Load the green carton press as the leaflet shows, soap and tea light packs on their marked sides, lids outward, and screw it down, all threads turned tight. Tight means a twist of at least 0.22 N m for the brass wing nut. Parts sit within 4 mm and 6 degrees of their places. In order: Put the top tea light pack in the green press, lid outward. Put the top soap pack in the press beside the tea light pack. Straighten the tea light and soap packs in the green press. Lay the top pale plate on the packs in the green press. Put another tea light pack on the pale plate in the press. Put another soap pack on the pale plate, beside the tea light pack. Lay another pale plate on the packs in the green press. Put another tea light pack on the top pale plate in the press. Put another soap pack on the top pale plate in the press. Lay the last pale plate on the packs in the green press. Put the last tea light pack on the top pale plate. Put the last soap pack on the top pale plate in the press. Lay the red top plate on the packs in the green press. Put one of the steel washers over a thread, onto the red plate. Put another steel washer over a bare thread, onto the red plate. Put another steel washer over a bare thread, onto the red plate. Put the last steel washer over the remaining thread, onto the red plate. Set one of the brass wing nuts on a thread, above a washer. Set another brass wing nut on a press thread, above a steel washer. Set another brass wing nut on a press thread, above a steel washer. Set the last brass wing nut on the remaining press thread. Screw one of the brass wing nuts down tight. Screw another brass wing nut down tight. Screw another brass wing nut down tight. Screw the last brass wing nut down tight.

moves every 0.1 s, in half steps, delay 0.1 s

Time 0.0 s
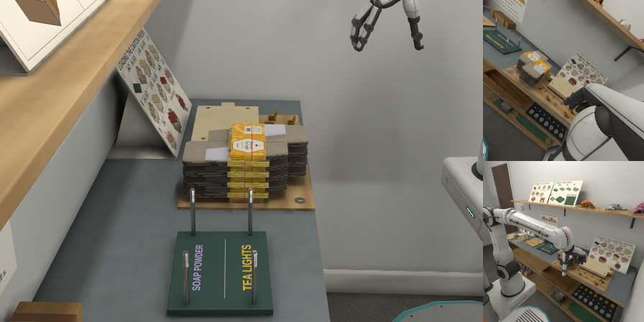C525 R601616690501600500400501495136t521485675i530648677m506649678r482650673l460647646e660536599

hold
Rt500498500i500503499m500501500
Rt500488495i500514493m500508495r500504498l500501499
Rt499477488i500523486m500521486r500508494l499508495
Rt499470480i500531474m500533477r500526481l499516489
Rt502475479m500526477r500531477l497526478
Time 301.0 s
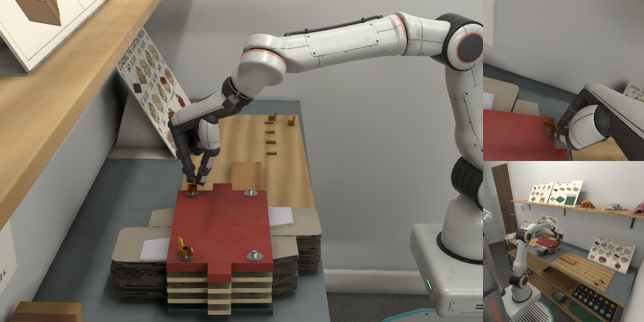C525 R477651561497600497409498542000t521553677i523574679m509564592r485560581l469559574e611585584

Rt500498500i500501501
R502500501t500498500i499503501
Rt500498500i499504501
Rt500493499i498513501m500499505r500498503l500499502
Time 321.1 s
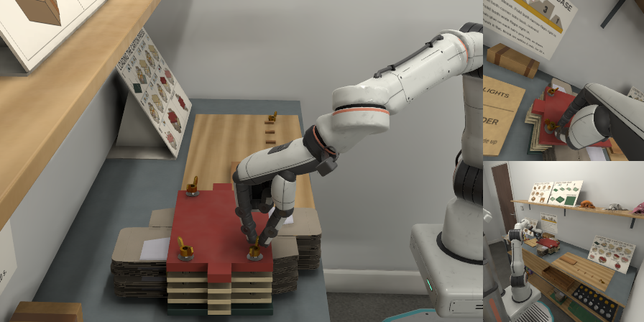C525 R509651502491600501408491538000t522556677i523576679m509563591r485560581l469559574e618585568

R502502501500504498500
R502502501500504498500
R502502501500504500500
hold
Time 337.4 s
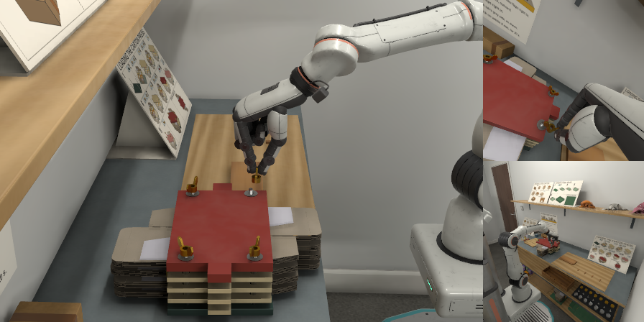C525 R508647565494600501402493518000t521551677i524572678m509563591r486560581l469558574e645579594

R501500506
hold
hold
hold
R493502487498500499500
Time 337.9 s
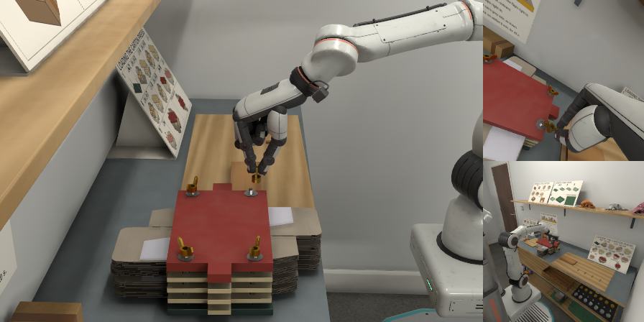C525 R508647566494600501402493518000t521551677i524572678m509563591r486560581l469558574e645579594

R485504475494500500500
R486508477496500499500
R493508487496500499500
R499506494
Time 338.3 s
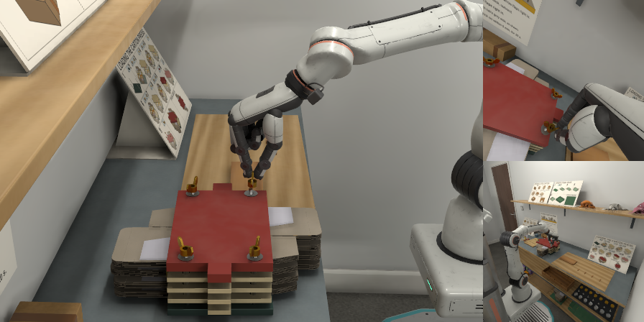C525 R506649561495600499402495518000t521551677i524572678m509563591r486560581l469558574e641579593

R500504500
R500502502500502502500
R502500501500504500500
R502498501500504500500
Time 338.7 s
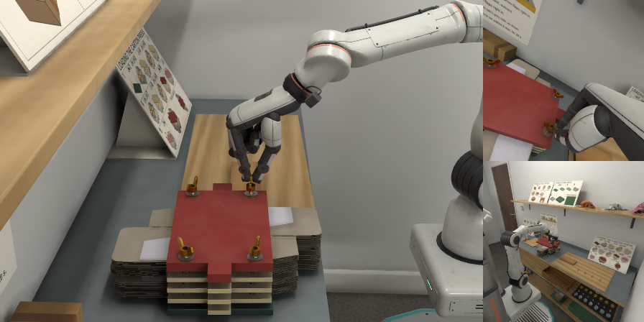C525 R505650561494600498402495519000t521551677i524572678m509563591r486560581l469558574e641579593

R502498501500504500500
R502500501500504500500
R502500501500504500500
R502500501500504500500
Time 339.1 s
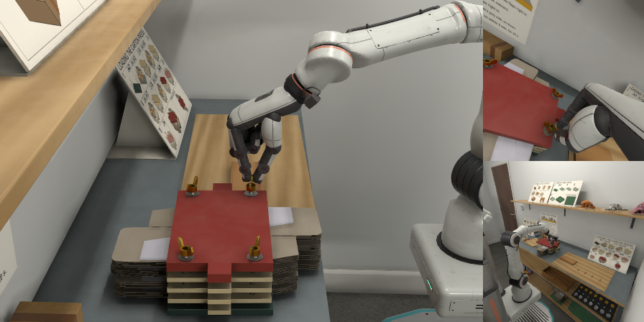C525 R506650561494600498403495522000t521551677i524572678m509563591r486560581l469558574e641579593

R502498501500504500500
R500498502500504500500
hold
R502500500500504500500
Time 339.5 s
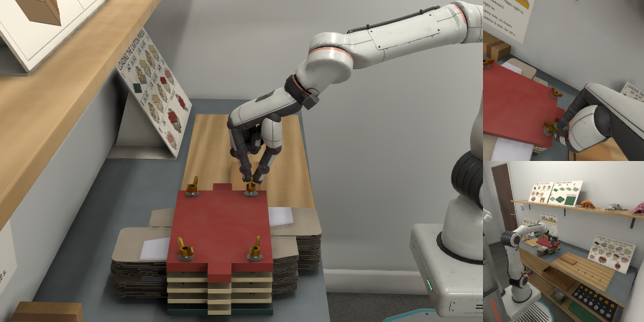C525 R506650561494600498403495525000t521551677i524572678m509563591r486560581l469558574e641579593

R502500500500504500500
R502500501500504500500
R502498501500504500500
hold
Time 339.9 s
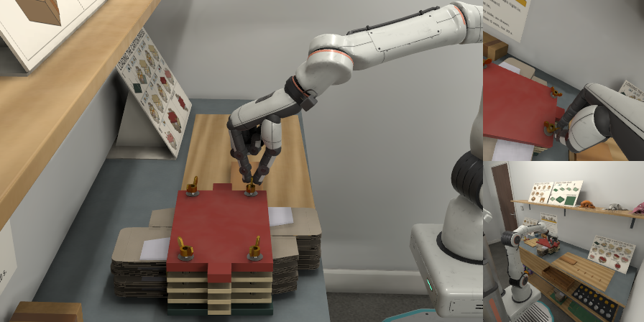C525 R506650561494600498404495528000t521551677i524572678m509563591r486560581l469558574e640579593

R502498501500504500500t502509498
hold
R502498501500504500500
R502498501500504500500
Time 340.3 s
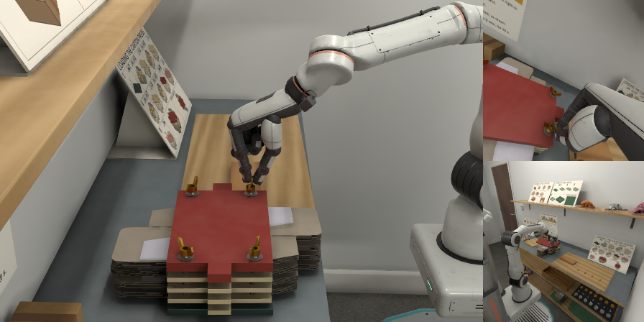C525 R506650561494600499405495530000t521552677i524572678m509563591r486560581l469558574e640579592

R502500501500504500500
R502500501500504500500
R502500501500504500500
hold
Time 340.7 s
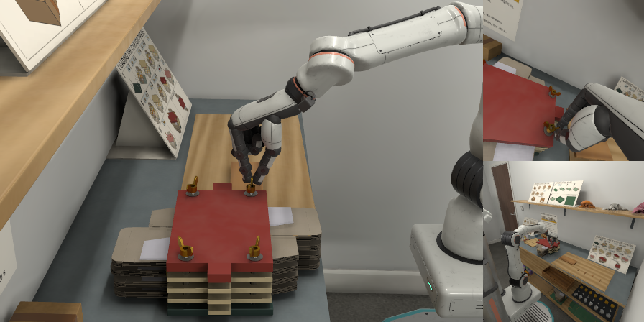C525 R506650561494600499406495533000t521552677i524573678m509563591r486560581l469558574e640579592

R502500501500504500500
hold
R502500501500504498500
R502500501500504498500
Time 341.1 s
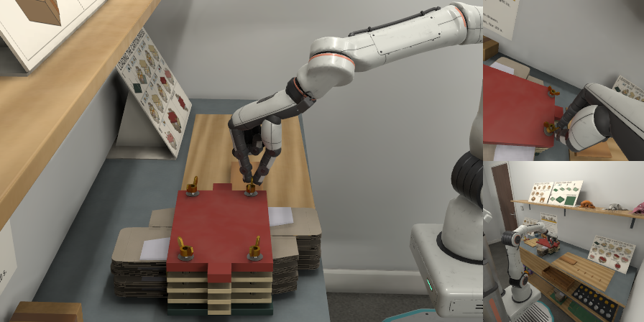C525 R506650561494600499407495536000t521552677i524573678m509563591r486560581l469558574e639579592

R502502501500504500500
R502502501500504500500
R502502501500504500500
R502502501500504500500
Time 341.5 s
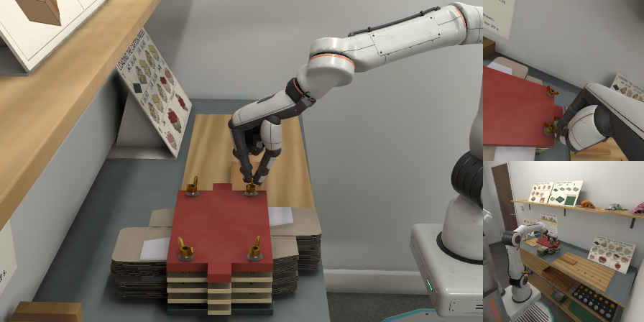C525 R507651561494600499408495538000t521552677i524573678m509563591r486560581l469558574e639579592

hold
R502502501500504500500
hold
hold
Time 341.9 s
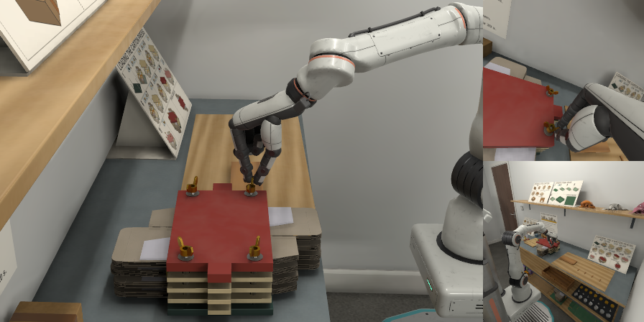C525 R507651561494600499409495541000t521552677i524573678m509563591r486560581l469558574e639579592

Rt502506498
Rt500502500i500499500
Rt500499500i500501500
Rt500499500i500501500
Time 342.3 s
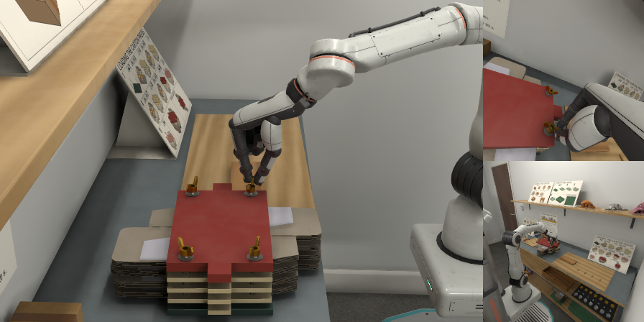C525 R507651561494600499409495541000t521551677i523574679m509563591r486560581l469558574e639579592

Rt500498500i500502501
Rt500497500
Rt500495500i499506500m500499502r500499502l500499502
Rt501490500i499508499m500499507r500500504l500500504
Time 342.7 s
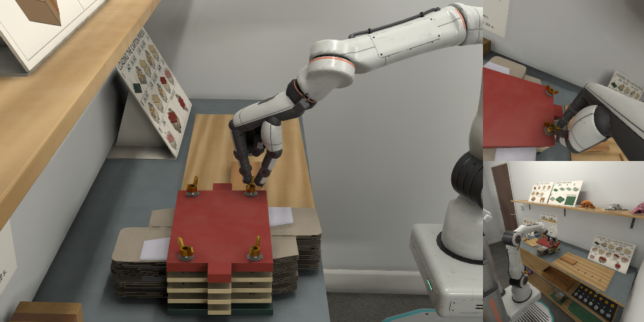C525 R507651561494600499409495541000t521548677i524575679m509563592r486560582l469558575e639579592

Rt500486500i498515498m500500509r500500505l500500505
Rt500484500i498522499m500500505r500500505l500500504
Rt500490500m500500503r500500504
Rt500497500m500500503l500500502
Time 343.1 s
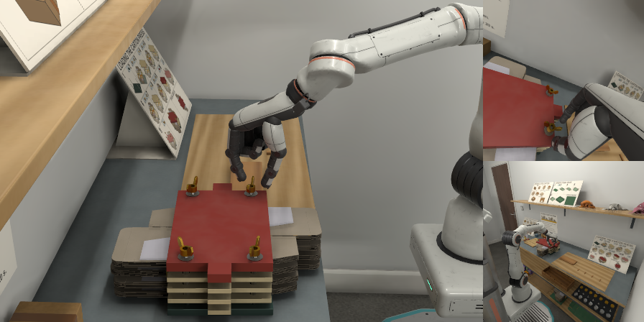C525 R507651561494600499409495541025t521532677i522594678m509563600r486560588l469558580e639579592

Rt501502500i500502500r500500503l500500502
Rt500503500m500500503
Rm500500503r500499502l501499501
Rt500501500l501499501
Rm500500502r500499501l501499501
Rr500499501l501499501
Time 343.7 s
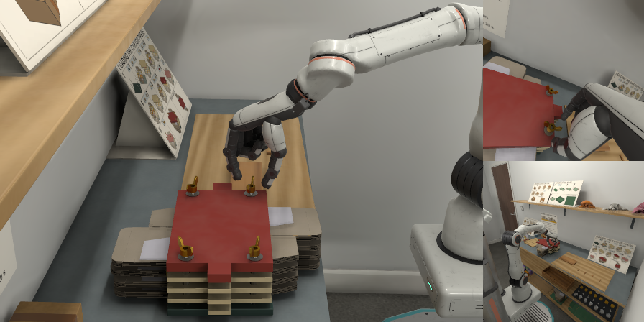C525 R507651561494600499409495541026t521533677i521599678m509562605r486559592l469557583e639579592

R502494501r500499501l501499501
R502478501r500499501l501499501
R500464500r500499501
R500460500l500500501
R500466502
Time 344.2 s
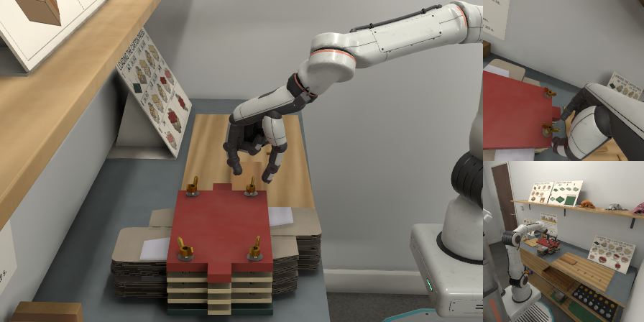C525 R507647561494600499409495541026t521533677i521599678m509562606r486557593l470555584e639579592

R500480502
hold
hold
hold
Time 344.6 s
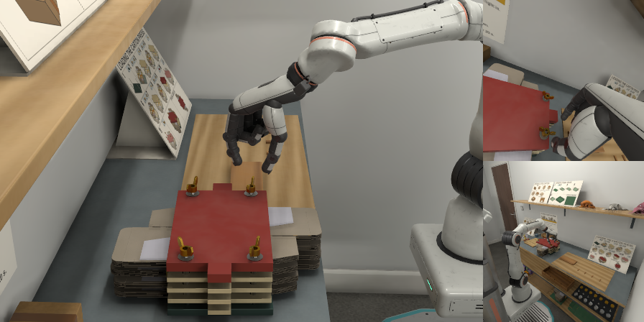C525 R507642561494600499409495541026t521533677i521599678m509562606r486557594l470556585e639579592

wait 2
Re498484500
Re498472499
Re498466499
Re498468499
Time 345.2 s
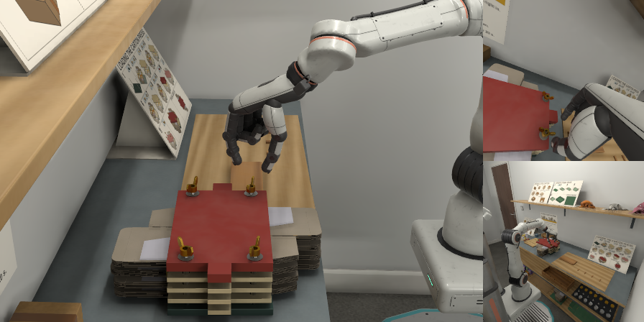C525 R507642561494600499409495541026t521533677i521599678m509562606r486557594l470556585e639574592

Re498472499
Re498478499
hold
R502498501
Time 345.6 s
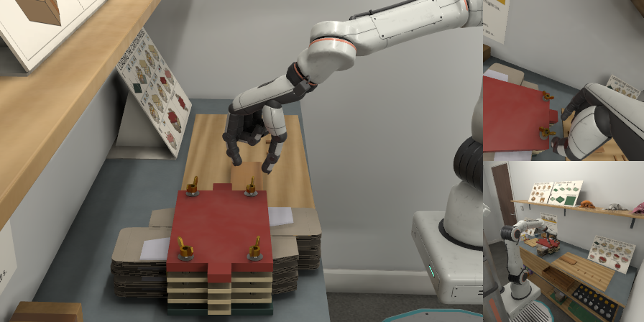C525 R507642561494600499409495541026t521533677i521599678m509562606r486557594l470556585e638569592

hold
hold
hold
R488498501500492500500
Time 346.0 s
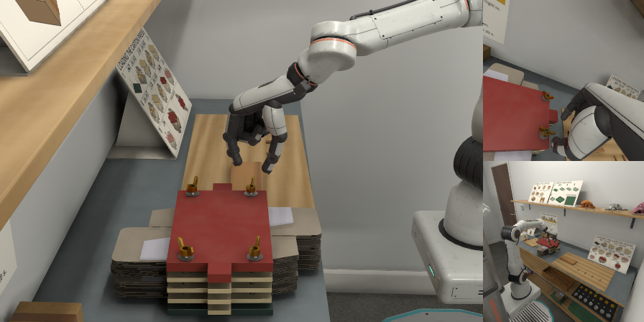C525 R507642561494600499409495541026t521533677i521599678m509562606r486557594l470556585e639569592

R475498500500480500500
R465500499500472502500
R458500498500466502500
R456500499500464502500
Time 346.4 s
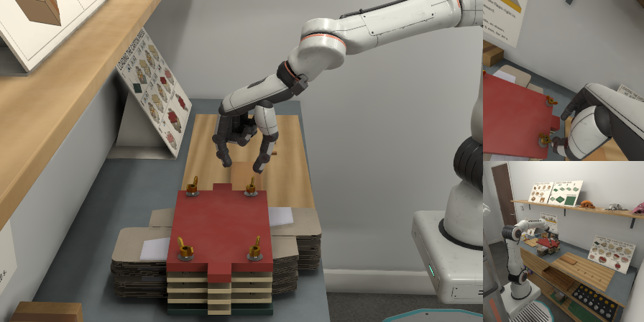C525 R499643560495600499403495523026t521533677i521599678m509562606r486557594l470556585e635569591

R454500499500462502500
R454498499499464504500
R454498497499464504500
R456500497499462504500
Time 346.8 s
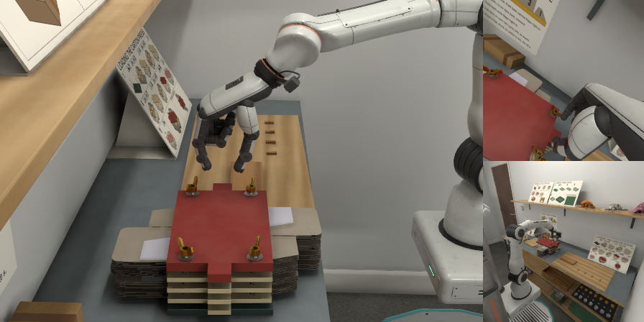C525 R489643559495600499400495494026t521533677i521599678m509562606r486557594l470556585e626570590

R456500499499462502500
R454498499499464502500
R454500497499464504500
R456500497499464502500
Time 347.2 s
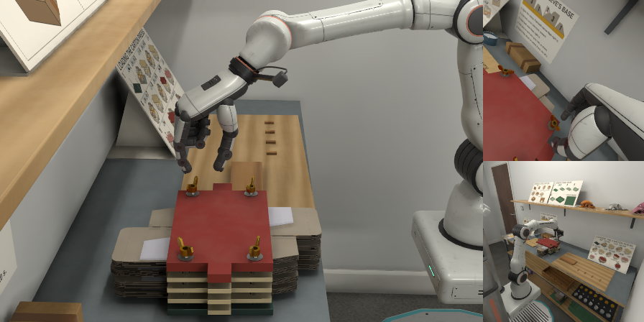C525 R479644559495600498406494466026t521533677i521599678m509562606r486557594l470556585e615573590

R458500498499466502500
R467500498499472502500
R477498500499480502500
R490496501499490502500
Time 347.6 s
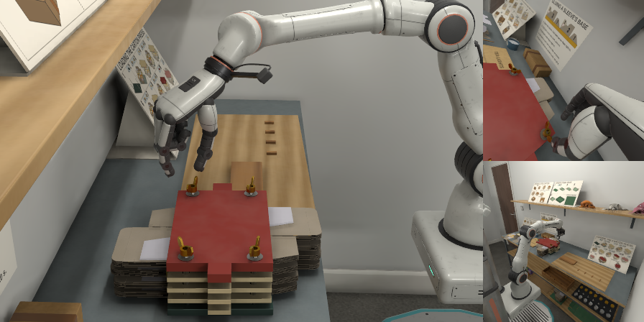C525 R471644558495600497415494447026t521533677i521599678m509562606r486557594l470556585e603578590

R498498500
hold
R500498502498500500500
hold
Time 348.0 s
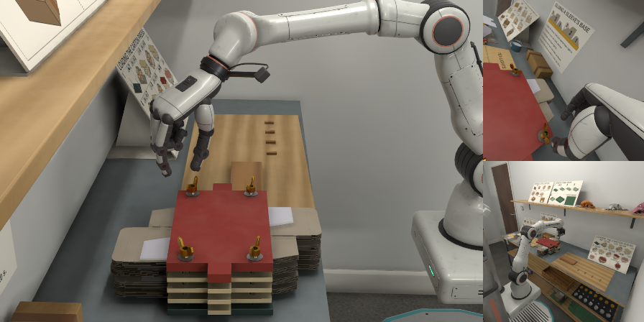C525 R471644558494600496416493446026t521533677i521599678m509562606r486557594l470556585e603578590

R502498501
hold
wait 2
R504498499
hold
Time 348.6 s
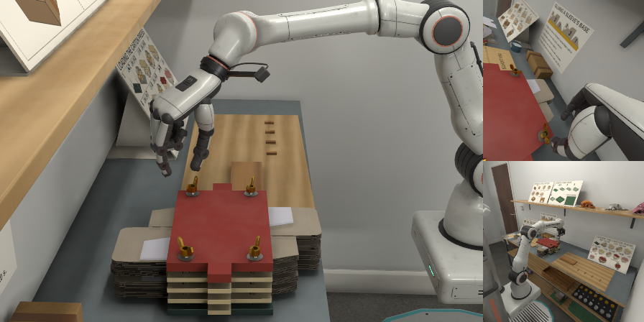C525 R471644558494600496416493446026t521533677i521599678m509562606r486557594l470556585e603578590

hold
hold
R486498495
R473502490
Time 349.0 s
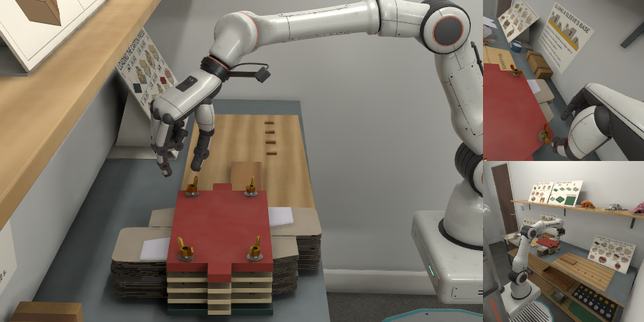C525 R470644558494600496416493446026t521533677i521599678m509562606r486557594l470556585e603578590

R475516492
R486526495
R495528497
R502524501
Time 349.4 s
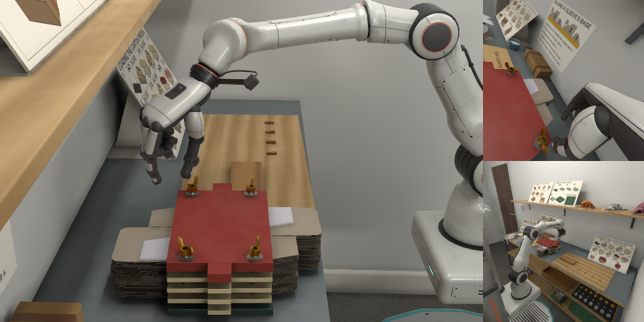C525 R465648556495600496416493446026t521533677i521599678m509562606r486557594l470556585e598581590

R514514505
R525502508
R533498502
R539500490
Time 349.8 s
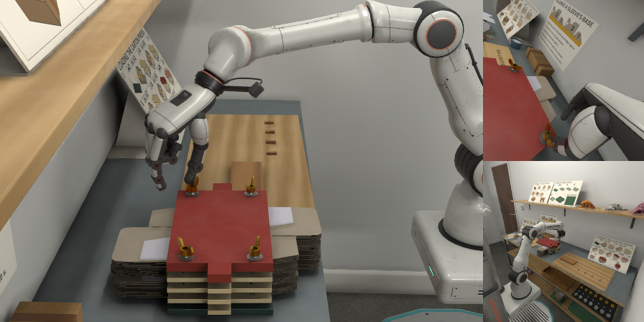C525 R469651557494600496416493446024t521535677i521599678m509562606r486557594l470556585e600580590

R532500473
R522498464t502498500
R504498460
R486498460t504501500
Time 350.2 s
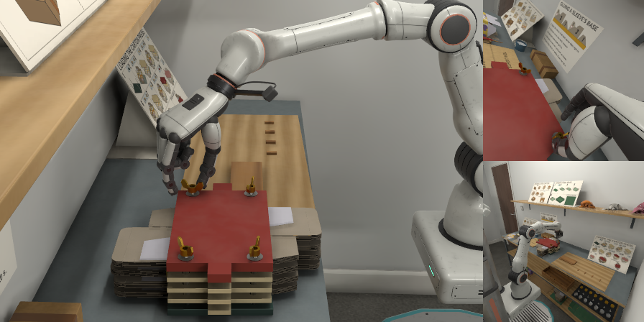C525 R474651551494600496416493446028t519532677i521599678m509562606r486557594l470556585e605577589

R470498471
R461498485
R460496506t501505499
R465498525t500506499
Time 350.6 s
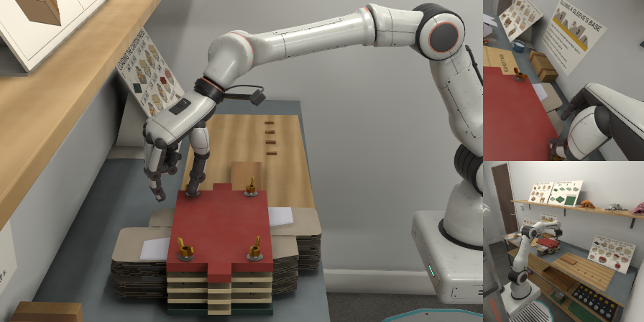C525 R467651545495600496416494446029t524531677i522599678m509562606r486557594l470556585e599580586

R479498540
R497498546t497503500
R518498545t496500500
R532498535t495498500
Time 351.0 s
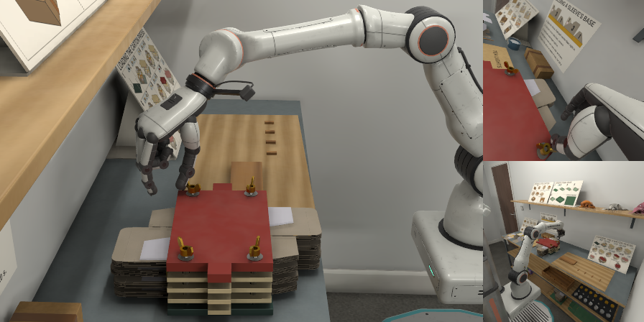C525 R465651554494600496416493446020t524539676i521599678m509562606r486557594l470556585e597581589

R542500518t495495500
R545500497t497494501
R538500478t499493501
R526498464
